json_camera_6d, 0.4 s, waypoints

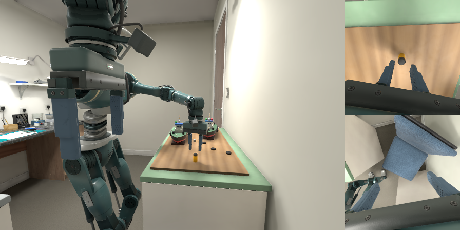R -116 34 250, 0 99 13, -13 13 -98, 110. L 107 154 739, 0 99 13, -92 -5 39, 36. Base. Camera 330, 0 -99 -13
{"right": {"position": [-0.116, 0.034, 0.250], "rotation": [0.992, 0.012, -0.126, -0.126, 0.129, -0.984], "gripper": 0.110}, "left": {"position": [0.107, 0.154, 0.739], "rotation": [-0.398, 0.122, -0.909, -0.917, -0.054, 0.394], "gripper": 0.036}, "base": [0.000, 0.000, 0.000]}

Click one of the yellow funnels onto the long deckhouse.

{"right": {"position": [-0.116, 0.033, 0.250], "rotation": [0.992, 0.012, -0.126, -0.126, 0.129, -0.984], "gripper": 0.110}, "left": {"position": [0.108, 0.192, 0.741], "rotation": [-0.397, 0.119, -0.910, -0.918, -0.049, 0.394], "gripper": 0.036}, "base": [0.000, 0.000, 0.000]}
